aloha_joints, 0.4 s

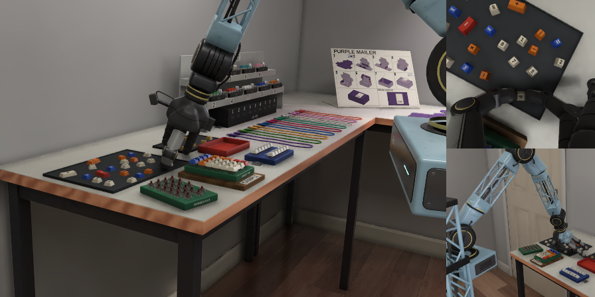R joints 32 37 9 118 46 8 9, 680 -222 5, 37 4 -93, 17 -98 3, 17, tips 0 -21 157, 30 124 157, 0 19 160, -30 125 157. Torso joints 454. Camera 286 900 340, 21 -95 -24, -97 -23 4
[0.551, 0.653, 0.154, 2.063, 0.808, 0.146, 0.163, 0.11, 0.000, -0.021, 0.157, 0.030, 0.124, 0.157, 0.000, 0.019, 0.160, -0.030, 0.125, 0.157, 0.454]

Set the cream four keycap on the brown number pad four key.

[0.567, 0.657, 0.157, 2.054, 0.807, 0.178, 0.161, 0.11, 0.000, -0.022, 0.159, 0.030, 0.124, 0.157, 0.000, 0.019, 0.160, -0.030, 0.125, 0.157, 0.454]
